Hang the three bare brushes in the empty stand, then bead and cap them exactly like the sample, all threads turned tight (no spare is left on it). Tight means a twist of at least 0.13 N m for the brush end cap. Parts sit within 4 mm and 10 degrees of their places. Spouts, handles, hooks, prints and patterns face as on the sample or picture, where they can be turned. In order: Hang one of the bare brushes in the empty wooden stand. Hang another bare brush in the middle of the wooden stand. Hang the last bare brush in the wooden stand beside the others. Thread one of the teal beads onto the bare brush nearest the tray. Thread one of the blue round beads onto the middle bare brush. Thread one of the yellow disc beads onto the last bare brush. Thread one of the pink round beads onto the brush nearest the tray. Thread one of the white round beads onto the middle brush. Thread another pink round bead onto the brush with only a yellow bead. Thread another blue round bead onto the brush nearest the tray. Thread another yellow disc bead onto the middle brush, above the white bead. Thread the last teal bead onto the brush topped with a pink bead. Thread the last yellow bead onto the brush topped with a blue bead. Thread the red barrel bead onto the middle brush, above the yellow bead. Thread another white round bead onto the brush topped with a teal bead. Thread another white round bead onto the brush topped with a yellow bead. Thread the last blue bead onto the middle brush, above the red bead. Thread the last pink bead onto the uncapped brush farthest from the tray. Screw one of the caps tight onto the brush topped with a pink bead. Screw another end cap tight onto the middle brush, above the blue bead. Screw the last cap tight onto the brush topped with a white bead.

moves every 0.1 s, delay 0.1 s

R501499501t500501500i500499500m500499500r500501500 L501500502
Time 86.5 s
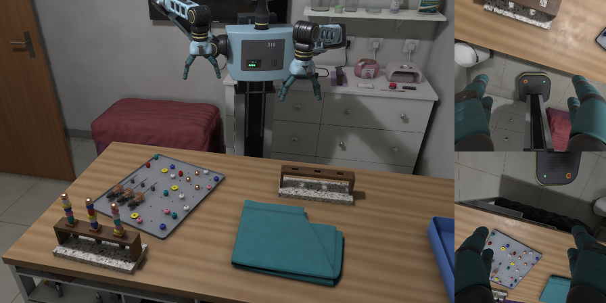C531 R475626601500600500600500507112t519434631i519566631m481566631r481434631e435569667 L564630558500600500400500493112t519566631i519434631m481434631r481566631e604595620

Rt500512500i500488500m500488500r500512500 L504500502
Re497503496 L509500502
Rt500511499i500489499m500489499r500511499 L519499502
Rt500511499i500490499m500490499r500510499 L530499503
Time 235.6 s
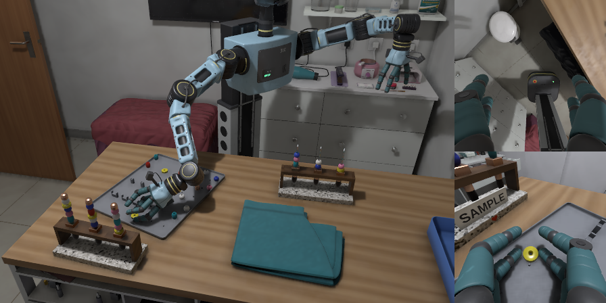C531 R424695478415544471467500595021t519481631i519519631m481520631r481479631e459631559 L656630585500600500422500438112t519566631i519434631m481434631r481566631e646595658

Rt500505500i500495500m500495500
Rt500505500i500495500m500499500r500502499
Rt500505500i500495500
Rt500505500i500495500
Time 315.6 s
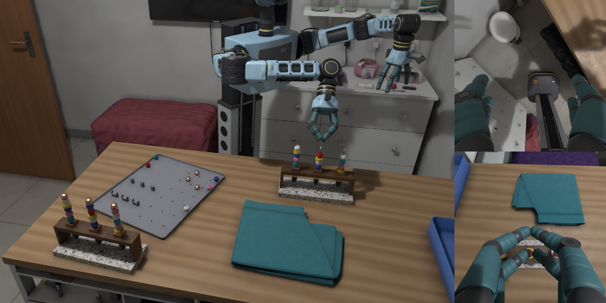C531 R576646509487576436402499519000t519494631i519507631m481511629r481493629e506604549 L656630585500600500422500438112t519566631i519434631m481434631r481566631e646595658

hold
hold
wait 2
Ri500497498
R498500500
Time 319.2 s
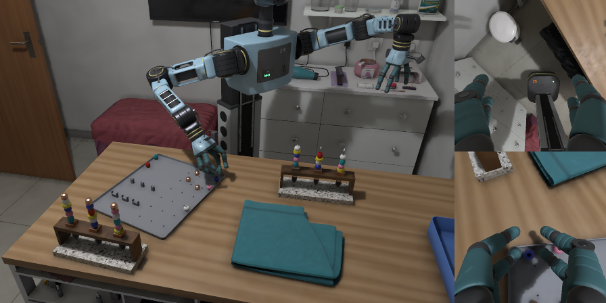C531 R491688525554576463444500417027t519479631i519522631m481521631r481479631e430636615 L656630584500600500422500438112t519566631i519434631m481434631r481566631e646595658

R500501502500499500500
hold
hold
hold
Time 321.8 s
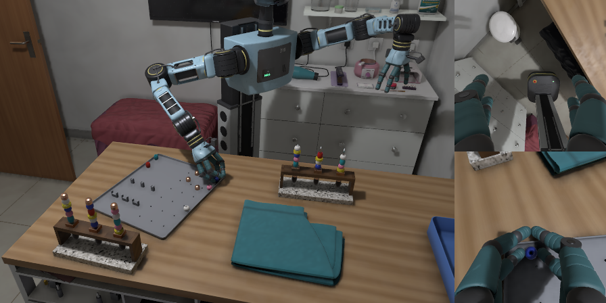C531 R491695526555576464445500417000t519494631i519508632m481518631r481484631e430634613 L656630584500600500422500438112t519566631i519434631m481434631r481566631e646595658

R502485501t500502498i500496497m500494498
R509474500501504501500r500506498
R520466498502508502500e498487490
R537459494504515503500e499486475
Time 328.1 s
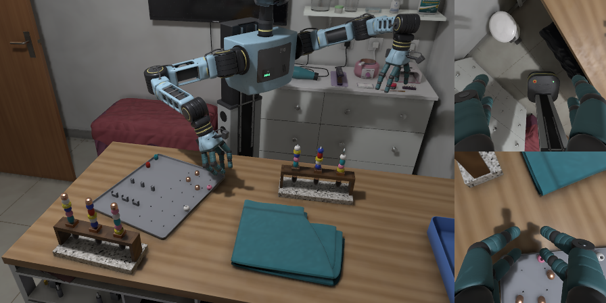C531 R491682514543587476450501413027t519479631i519522631m481522631r481478631e432630595 L656630584500600500422500438112t519566631i519434631m481434631r481566631e646595658

R489520499
hold
hold
hold
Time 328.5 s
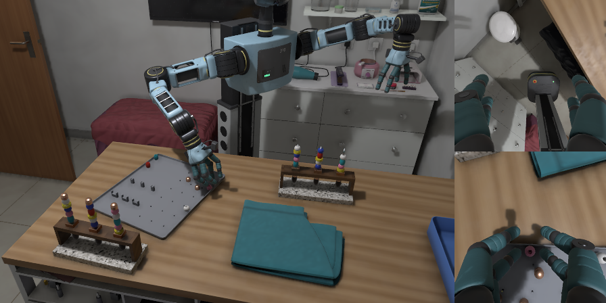C531 R487689513545587478456501410027t519479631i519522631m481522631r481478631e432630595 L656630584500600500422500438112t519566631i519434631m481434631r481566631e646595658

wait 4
R501498502
hold
R501498502
hold
hold
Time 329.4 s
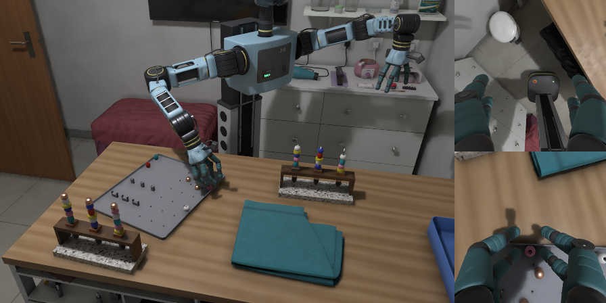C531 R487689513545587478456500410027t519479631i519522631m481522631r481478631e432630595 L656630584500600500422500438112t519566631i519434631m481434631r481566631e646595658

R500505502
R500512503
R500517503
R500518502
R499513502
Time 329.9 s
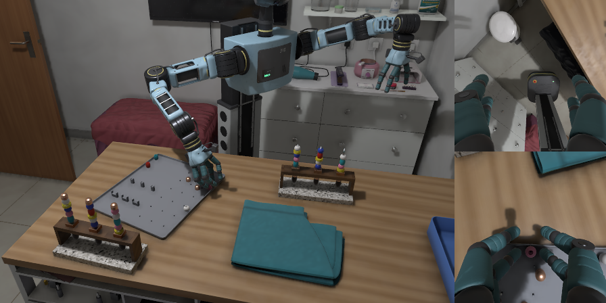C531 R487692513545587478456500410027t519479631i519522631m481522631r481478631e432630594 L656630584500600500422500438112t519566631i519434631m481434631r481566631e646595658

R500507502499499500500
hold
R500500501
hold
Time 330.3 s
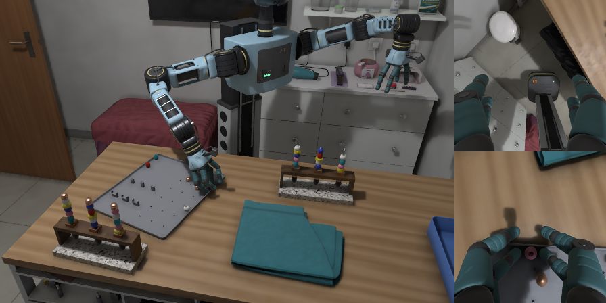C531 R487695513545587478456500410027t519479631i519522631m481522631r481478631e432630594 L656630584500600500422500438112t519566631i519434631m481434631r481566631e646595658

hold
Rt500505500i500495500m500496500r500505500
R501500501
Rt500505500i500495500m500496500r500505500
R500500502t500505500i500495500m500496500r500505500
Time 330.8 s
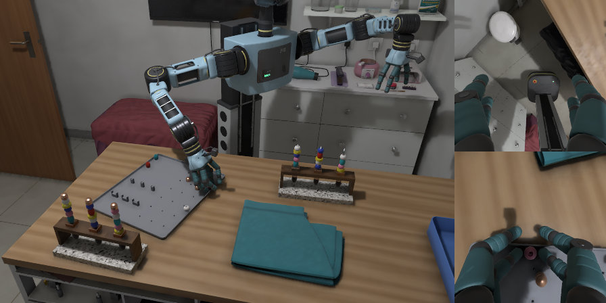C531 R487695513545587478456500410019t519483631i519518631m481519631r481482631e432630594 L656630584500600500422500438112t519566631i519434631m481434631r481566631e646595658

R500500502t500505500i500495500m500496500r500505500
Rt500505500i500495500m500496500r500505500
Rt500505500i500495500m500501500r500501500
Rt500505500i500495500r500500499
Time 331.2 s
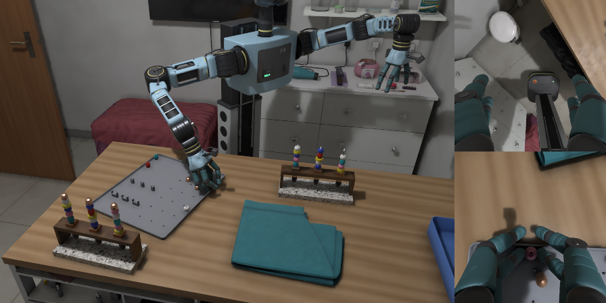C531 R487695513545587478456500410008t519489631i519513631m481517631r481485632e432630594 L656630585500600500422500438112t519566631i519434631m481434631r481566631e646595658

Rt500505500i500495500
R500499501t500505500i500495500
R500492501i500495500e500504502
R502483501500501500500t500502499i500496498m500495499r500505499
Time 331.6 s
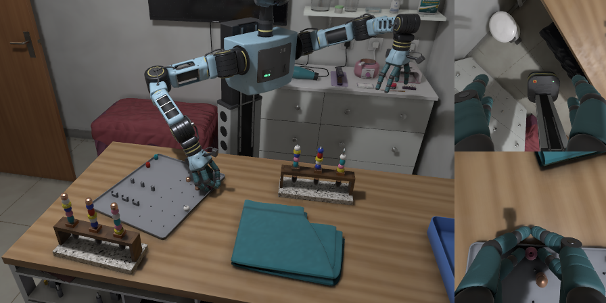C531 R487695513545587478456500410000t519494631i519508631m481518631r481485631e432630594 L656630584500600500422500438112t519566631i519434631m481434631r481566631e645595658

R511472500500503500500t500502498
R524464499501507501500
R543458498502512502500
R560455496502517503500
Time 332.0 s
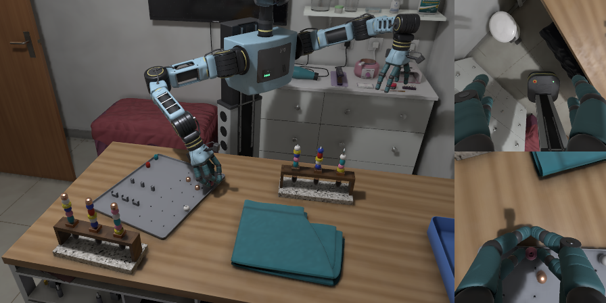C531 R490687513544587477453500412000t519494631i519507631m481517631r481486631e433629593 L656630585500600500422500438112t519566631i519434631m481434631r481566631e646595658

R572454496502520503500
R578453495502521502500
R580453496501522501500
R580452496501523501500
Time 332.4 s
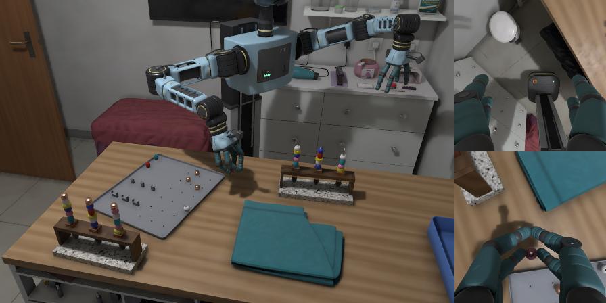C531 R512673511535589471436500423000t519494631i519507631m481517631r481486631e439623578 L656630584500600500422500438112t519566631i519434631m481434631r481566631e646595658

R580452496500523501500
R580452496500523501500e562471442
R581452496499523500500
R581452496498523500500
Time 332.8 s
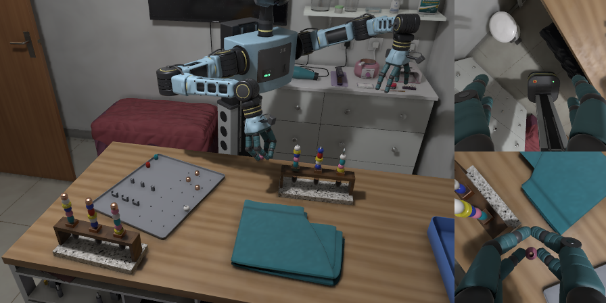C531 R537659509526590465419500441000t519494631i519507631m481517631r481486631e457615560 L656630584500600500422500438112t519566631i519434631m481434631r481566631e646595658

R583457496497523500500
R585463497497523499500
R588474497496522498500e597472482
R589485497496522498500
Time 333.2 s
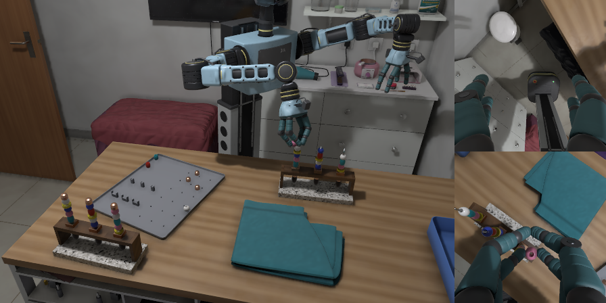C531 R562646506515590458407499463000t519494630i519507631m481517631r481486631e484605549 L656630584500600500422500438112t519566631i519434631m481434631r481566631e646595658

R583496496495520498500
R573505497495518498500
R556509498496514498500
R539509499497510498500
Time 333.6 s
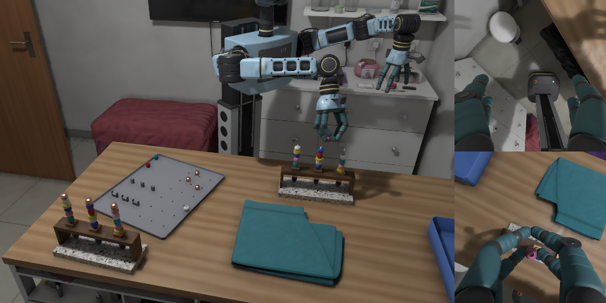C531 R587644505507588452401499484000t519494631i519507631m481517631r481486631e512602550 L656630585500600500422500438112t519566631i519434631m481434631r481566631e646595658

R522506499
hold
hold
hold
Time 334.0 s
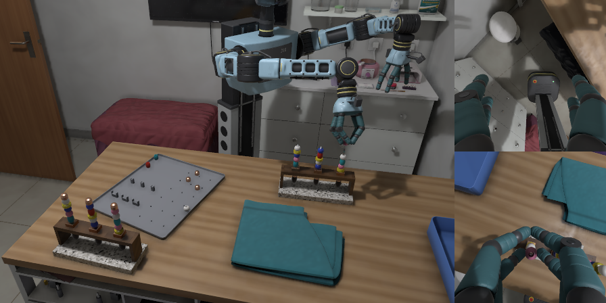C531 R595646505504587450400499491000t519494631i519507631m481517631r481486631e518603552 L656630585500600500422500438112t519566631i519434631m481434631r481566631e646595658

R499501501
hold
hold
R498504501
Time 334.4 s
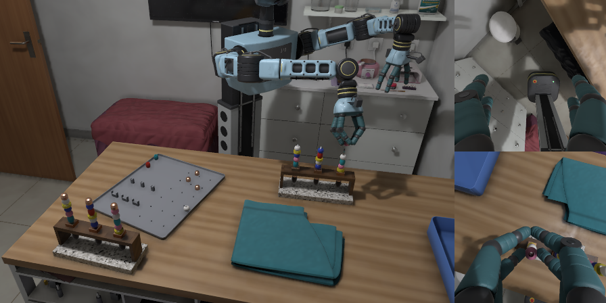C531 R595646504505587450400500490000t519494631i519507631m481517631r481486631e519603552 L656630585500600500422500438112t519566631i519434631m481434631r481566631e646595658

R498508500
R498513500
R499516500
R499518501
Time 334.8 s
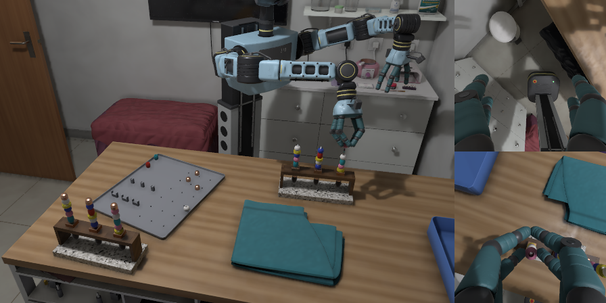C531 R595648504505587450400500490000t519494630i519507631m481517631r481486631e518604552 L656630585500600500422500438112t519566631i519434631m481434631r481566631e646595658

R499518501
hold
R499507501
hold
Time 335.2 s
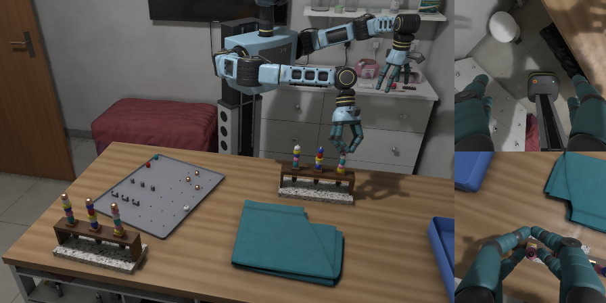C531 R595654504505587450400500490000t519494630i519507631m481517631r481486631e518606551 L656630585500600500422500438112t519566631i519434631m481434631r481566631e646595658

hold
hold
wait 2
R498499501
hold
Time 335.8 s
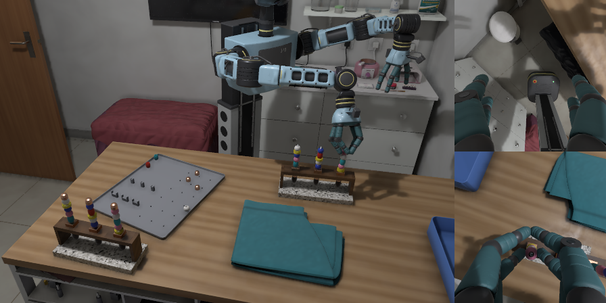C531 R595655504505587450400500490000t519494631i519507631m481517631r481486631e518607551 L656630585500600500422500438112t519566631i519434631m481434631r481566631e646595658

hold
R498499501
hold
hold
Rr500504498
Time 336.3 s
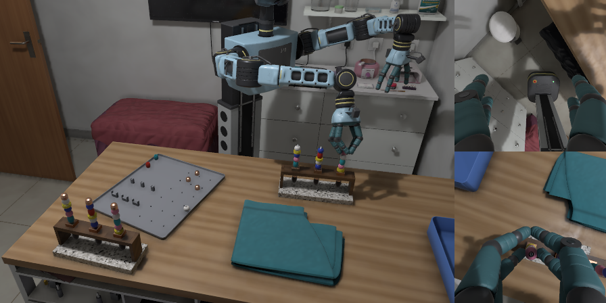C531 R595655504505587450400500490000t519494631i519507631m481517631r481486631e518607551 L656630585500600500422500438112t519566631i519434631m481434631r481566631e646595658

Rt500497500i500501499m500498499r500501499
Rt500490501i500509501m500502500r500496500
Rt500485500i500514500m500505500r500493500
Rt500487500m500505500r500493500
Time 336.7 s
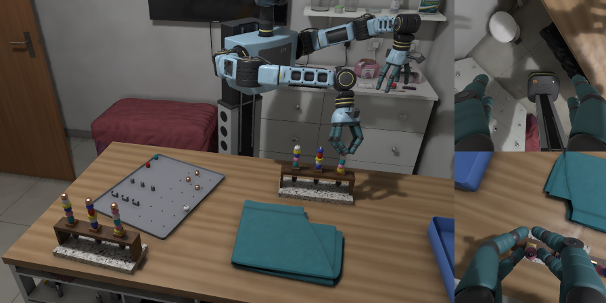C531 R595655504505587450400500490013t519485631i519514631m481518631r481483631e518607551 L656630585500600500422500438112t519566631i519434631m481434631r481566631e646595658

Ri500508500
R498498506
R498496513
R497488524
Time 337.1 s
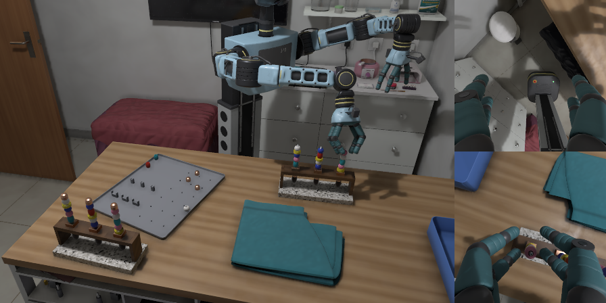C531 R595655505505587450400500490027t519478631i519521631m481522631r481478631e518606551 L656630585500600500422500438112t519566631i519434631m481434631r481566631e646595658

R496479531
R497466528
R497457519
R498459509
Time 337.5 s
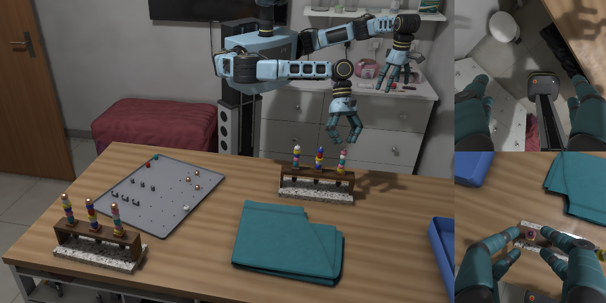C531 R594648513505586450400500490028t519478631i519522631m481522631r481478631e515604551 L656630585500600500422500438112t519566631i519434631m481434631r481566631e646595658

R499467504
R499480502
hold
hold
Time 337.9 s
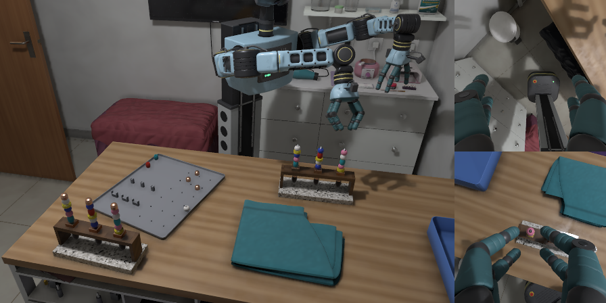C531 R594638514505587450400500490028t519478631i519522631m481522631r481478631e516599552 L656630585500600500422500438112t519566631i519434631m481434631r481566631e646595658

hold
hold
hold
B502503498
B510512494
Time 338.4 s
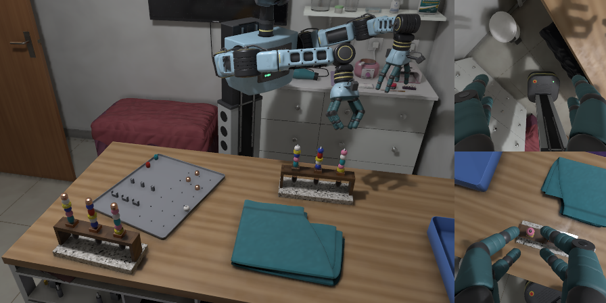C531 R594637514505587450400500490028t519478631i519522631m481522631r481478631e516599553 L656630585500600500422500438112t519566631i519434631m481434631r481566631e646595658

B520525488
B529536483
B534541480
R504500501 B535542479
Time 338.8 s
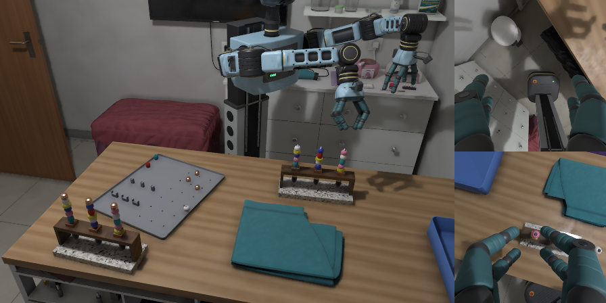C531 R602638512503587450400500494028t519478631i519522631m481522631r481478631e529599553 L667630580500600500419500441112t519566631i519434631m481434631r481566631e663595652

B531537481
B523528486
B513516492
hold
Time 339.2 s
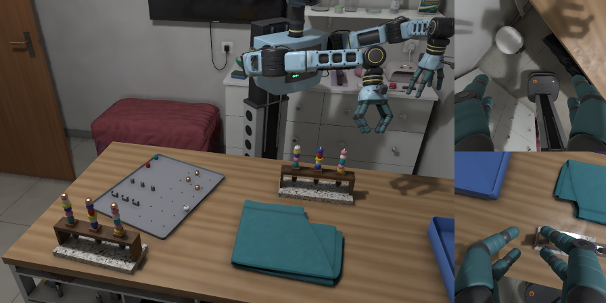C531 R615638508500587450400499499028t519478631i519522631m481522631r481478631e539599553 L683631572500600500417500445112t519566631i519434631m481434631r481566631e678595647

hold
hold
hold
hold
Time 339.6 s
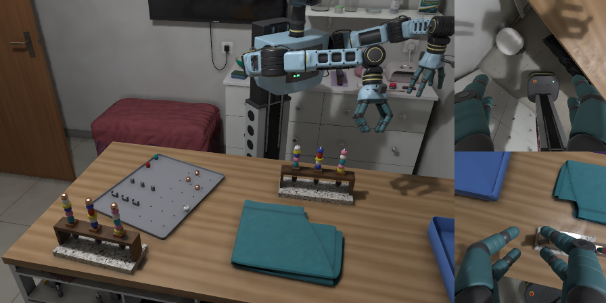C531 R612637508500587450400500499028t519478631i519522631m481522631r481478631e539599553 L681630573500600500416500445112t519566631i519434631m481434631r481566631e678595647

hold
hold
hold
hold
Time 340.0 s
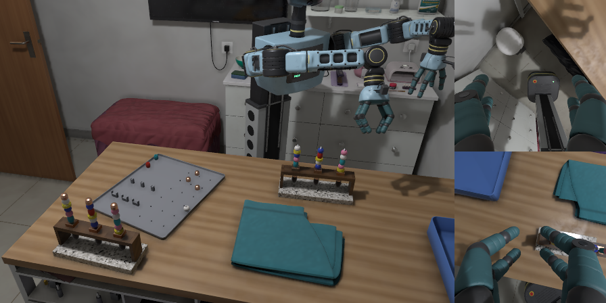C531 R614638508500587450400500499028t519478631i519522631m481522631r481478631e539599553 L682630572500600500416500445112t519566631i519434631m481434631r481566631e678595647

hold
hold
R498500508501501499500
R494500515501503498500t500503500i500495499m500494499r500505499
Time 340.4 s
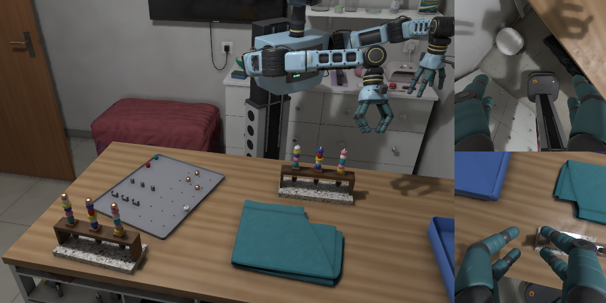C531 R613637508500587450400500499028t519478631i519522631m481522631r481478631e539599553 L682630572500600500416500445112t519566631i519434631m481434631r481566631e678595646

R479503521503507497500t500502500i500499500m500498500r500502500
R461506524505510495500t500503500i500494499m500494499r500506499
R441511519507512494500t500499500i500501500m500501500r500499500
R426514512508513494500t500500501r500499500
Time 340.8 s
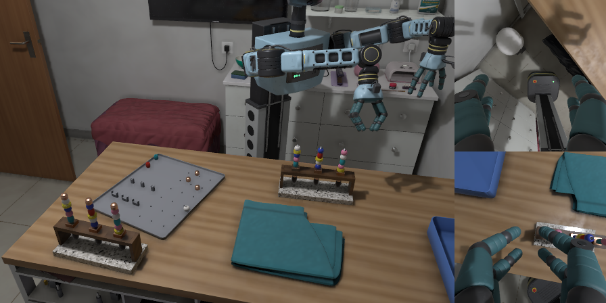C531 R609638513500588452400503505023t519480631i519519631m481519631r481481631e533599552 L682630572500600500416500445112t519566631i519434631m481434631r481566631e678595646

R417516506508514494500i500502501r500498501
R413517504509515494500
R412518503509515495500
R411518503509515495500t500500499
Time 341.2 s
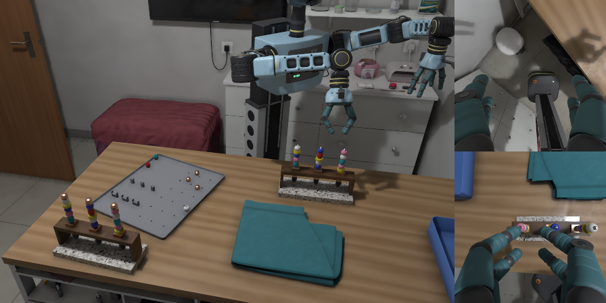C531 R585643515501591459402509519024t519480632i519520631m481520631r481480631e511604552 L682630572500600500416500445112t519566631i519434631m481434631r481566631e678595646

R411518503509514496500
R411518503508514496500
R411518504508514496500
R412518504508514496500
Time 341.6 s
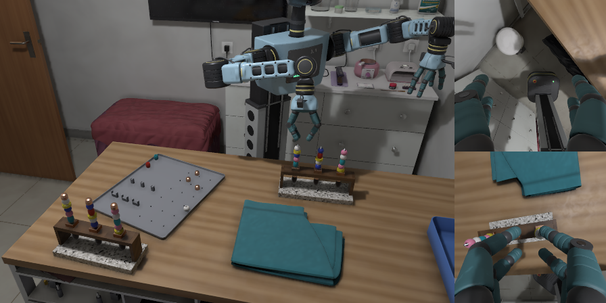C531 R558649516500595467407512535024t519480631i519520631m481520631r481479631e488612561 L682630572500600500416500445112t519566631i519434631m481434631r481566631e678595646

R412518504508514497500
R412518503508514497500
R411518503508514498500e469522547
R411518503508514498500
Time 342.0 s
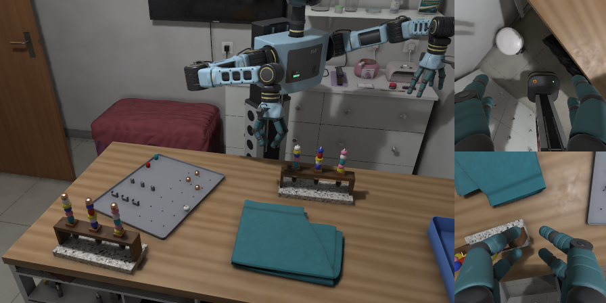C531 R528656517501597476415513551024t519480631i519520631m481520631r481479631e469621579 L682630572500600500416500445112t519566631i519434631m481434631r481566631e678595646

R412518504508514498500
R412519504509514498500
R413522504509515499500
R417528504509515499500e492510523
